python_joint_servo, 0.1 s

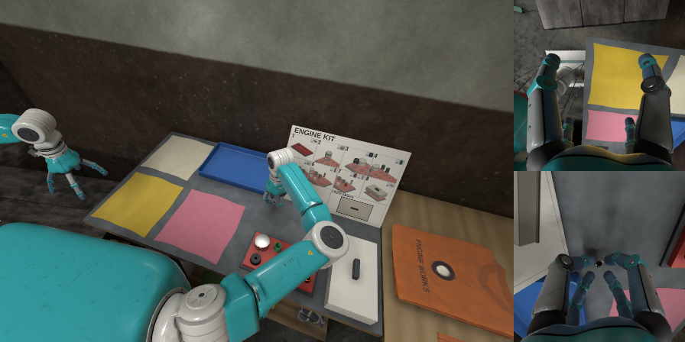R joints 62 61 -49 87 -100 97 91, 521 -353 56, 0 0 -100, -58 81 0, 24, tips 0 -19 123, 19 0 122, 0 18 122, -19 0 122. L joints 99 83 -72 129 -66 90 113, 343 268 203, 0 0 -100, 71 70 0, 126, tips 0 73 123, 73 0 123, 0 -73 123, -73 0 123. Torso joints 361. Base. Camera -24 -373 782, 68 12 -72, 20 -98 3
right.servo_j([1.089, 1.059, -0.851, 1.521, -1.737, 1.688, 1.580])
right.gripper.move(0.024)
right.move_thumb(0.000, -0.019, 0.123)
right.move_index(0.019, 0.000, 0.122)
right.move_middle(0.000, 0.018, 0.122)
right.move_ring(-0.019, 0.000, 0.122)
left.servo_j([1.728, 1.446, -1.252, 2.257, -1.160, 1.574, 1.974])
left.gripper.move(0.126)
left.move_thumb(0.000, 0.073, 0.123)
left.move_index(0.073, 0.000, 0.123)
left.move_middle(0.000, -0.073, 0.123)
left.move_ring(-0.073, 0.000, 0.123)
torso.move(0.361)
base.move(0.000, 0.000, 0.000)

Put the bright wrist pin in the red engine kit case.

right.servo_j([1.072, 1.051, -0.860, 1.515, -1.751, 1.667, 1.574])
right.gripper.move(0.027)
right.move_thumb(0.000, -0.020, 0.123)
right.move_index(0.020, 0.000, 0.123)
right.move_middle(0.000, 0.020, 0.123)
right.move_ring(-0.020, 0.000, 0.123)
